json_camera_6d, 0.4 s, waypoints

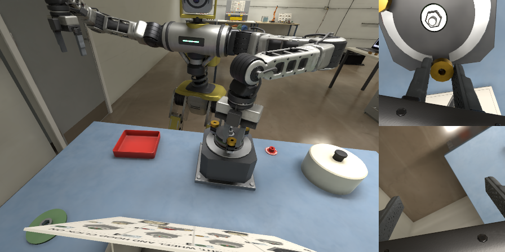R -473 -307 709, -2 82 57, 89 27 -36, 110. L 126 42 515, -3 82 57, 86 31 -40, 28. Base. Camera 498, 2 -82 -57
{"right": {"position": [-0.473, -0.307, 0.709], "rotation": [0.448, -0.502, 0.740, 0.893, 0.273, -0.356], "gripper": 0.110}, "left": {"position": [0.126, 0.042, 0.515], "rotation": [0.502, -0.484, 0.717, 0.865, 0.306, -0.398], "gripper": 0.028}, "base": [0.000, 0.000, 0.000]}

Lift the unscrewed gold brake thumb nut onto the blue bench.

{"right": {"position": [-0.473, -0.307, 0.709], "rotation": [0.448, -0.502, 0.740, 0.893, 0.274, -0.356], "gripper": 0.110}, "left": {"position": [0.127, 0.042, 0.514], "rotation": [-0.392, -0.537, 0.747, 0.920, -0.206, 0.334], "gripper": 0.020}, "base": [0.000, 0.000, 0.000]}
